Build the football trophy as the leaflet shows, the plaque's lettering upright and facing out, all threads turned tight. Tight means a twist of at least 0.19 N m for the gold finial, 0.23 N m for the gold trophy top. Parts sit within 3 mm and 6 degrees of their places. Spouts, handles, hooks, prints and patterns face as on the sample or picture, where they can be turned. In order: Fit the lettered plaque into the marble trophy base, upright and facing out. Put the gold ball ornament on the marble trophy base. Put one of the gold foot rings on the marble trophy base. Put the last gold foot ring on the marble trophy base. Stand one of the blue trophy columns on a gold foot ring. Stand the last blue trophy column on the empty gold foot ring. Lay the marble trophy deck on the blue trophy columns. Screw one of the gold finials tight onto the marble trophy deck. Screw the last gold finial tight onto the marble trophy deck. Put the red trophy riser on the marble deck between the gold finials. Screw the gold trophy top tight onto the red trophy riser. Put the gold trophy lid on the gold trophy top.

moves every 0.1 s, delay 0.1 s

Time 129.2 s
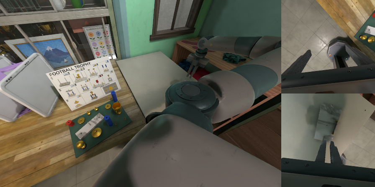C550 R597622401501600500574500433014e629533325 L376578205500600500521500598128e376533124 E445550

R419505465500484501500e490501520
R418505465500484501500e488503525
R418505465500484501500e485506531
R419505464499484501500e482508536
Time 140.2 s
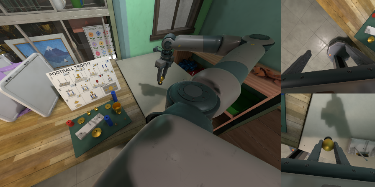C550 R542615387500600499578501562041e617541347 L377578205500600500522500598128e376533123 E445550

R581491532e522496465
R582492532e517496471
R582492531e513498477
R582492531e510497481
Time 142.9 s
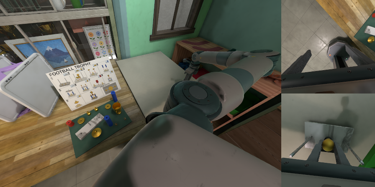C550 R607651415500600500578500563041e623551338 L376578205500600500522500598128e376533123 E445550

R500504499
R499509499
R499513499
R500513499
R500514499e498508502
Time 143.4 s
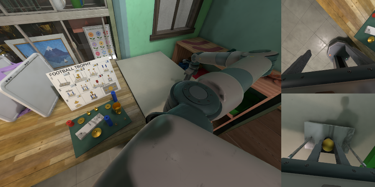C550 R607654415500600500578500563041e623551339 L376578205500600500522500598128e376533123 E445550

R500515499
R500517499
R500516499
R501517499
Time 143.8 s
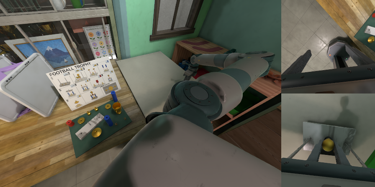C550 R607656415500600500578500562041e622553340 L377578205500600500522500598128e376533124 E445550

hold
R501514499
R501511499
R501510499
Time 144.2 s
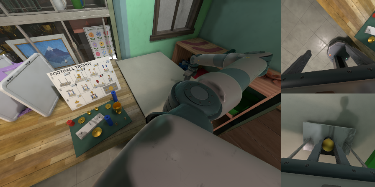C550 R608657417500600500578500562041e622553342 L377579206500600500521500598128e377534125 E445550

hold
hold
hold
R501504499
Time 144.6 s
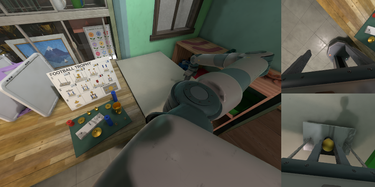C550 R608656416500600500578500562041e622553341 L376578205500600500522500598128e376533124 E445550

R501500499500500500512
R501499499
R500498499
hold
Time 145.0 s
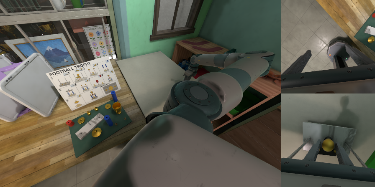C550 R607657415500600500578500562053e622552340 L376578205500600500521500598128e376533123 E445550

R500495498
R500489498
R500482499
R500474499e505494492
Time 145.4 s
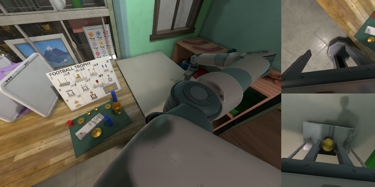C550 R607656415500600500578500562053e622552340 L376578205500600500521500598128e376533123 E445550

R500469499
R501468498
R501471498
R500480499
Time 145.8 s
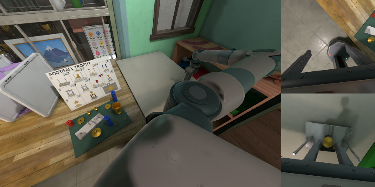C550 R607647415500600500578500562053e624549337 L376577205500600500522500598128e376533123 E445550

R500489499
hold
R500498499500500500460
R500499499500500500460
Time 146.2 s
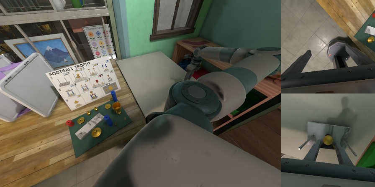C550 R607642415500600500578500562053e624548336 L376577205500600500522500598128e376533124 E445550

R501499499500500500469
hold
hold
R500499499
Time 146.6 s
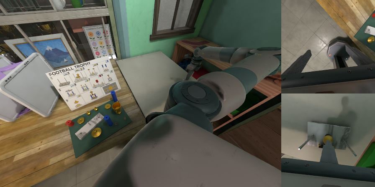C550 R607642415500600500578500562000e624547336 L376577205500600500522500598128e376533123 E445550

hold
R500503498
R500507498
R500510498
R500511499
R500512499
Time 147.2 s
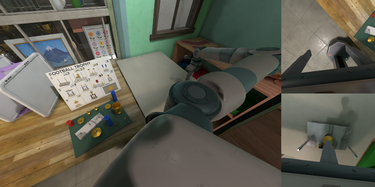C550 R607644415500600500578500562000e624548337 L376577205500600500522500598128e376533123 E445550

R500512499
R501512499e498507503
R501513499
R501516499
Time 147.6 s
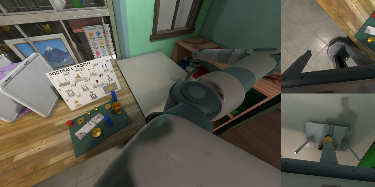C550 R607647415500600500578500562000e624549338 L376578205500600500522500598128e376533124 E445550

R501520499
hold
hold
R501515498
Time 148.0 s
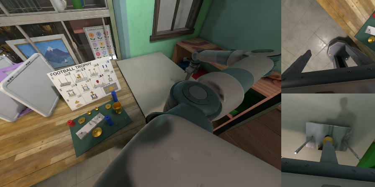C550 R608648417501600501578499562000e624550340 L377579206500600500521500598128e377534125 E445550

R501510498
R501505498
R501501498
hold
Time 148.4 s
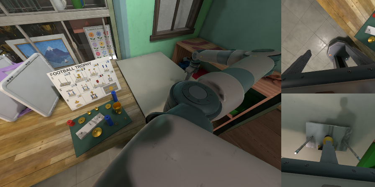C550 R608648416501600501578499562000e624550339 L377579206500600500522500598128e376534125 E445550

hold
hold
hold
R499489499
R494478498500499501500e503496496
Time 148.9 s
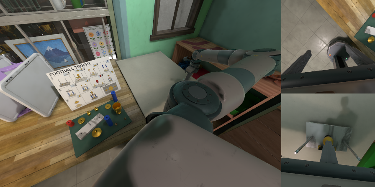C550 R607648415500600500578500562000e624549338 L376578205500600500521500598128e376533124 E445550

R480464498501496501500e505492494
R463458496501493501500e503492496
R443464495502489501500
R429476495502486502500
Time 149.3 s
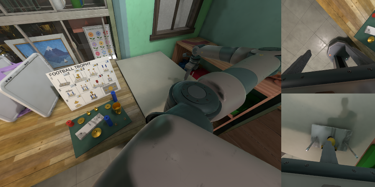C550 R600638414499600501575500566000e624548336 L376578205500600500522500598128e376534123 E445550

R419488494502484503500e489498518
R415494494502483503500e486503523
R414497492502483503500
R414498490502482503500
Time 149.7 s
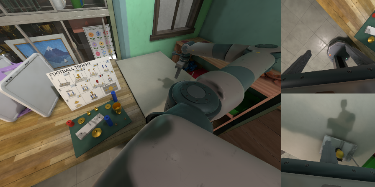C550 R576634413497600503563500577000e622546340 L376578205500600500522500598128e376533123 E445550

R414498489502482504500
R414499487501482504500e473503535
R414499485501483504500e470504537
R414499484501483504540e466506536
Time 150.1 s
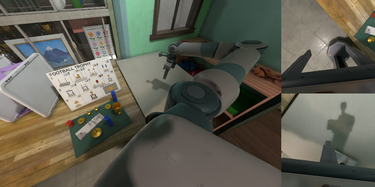C550 R550633410494600504548500588000e616546349 L377578205500600500522500598128e376533123 E445550

R414498483501483504540
R415498481501482504540
R415498478501482504529
R416498476501482504500
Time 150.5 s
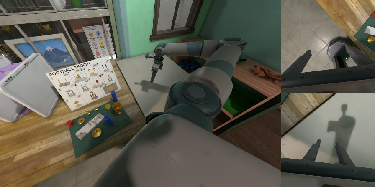C550 R524633405489599503531500595068e605548361 L377578205500600500522500598128e376533123 E445550

R417499473501483504500
R418499471501483504500
R419499468501483504500
R419498465500482504500
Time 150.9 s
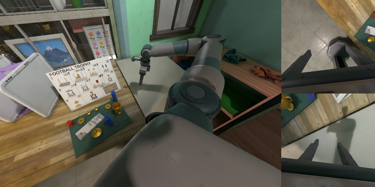C550 R498633397486599502513500599069e590548372 L377578205500600500522500598128e376533123 E445550

R421498462500482504500e438503531
R422498459500482504500e436501528
R424498457500483504500
R425498455500483504500
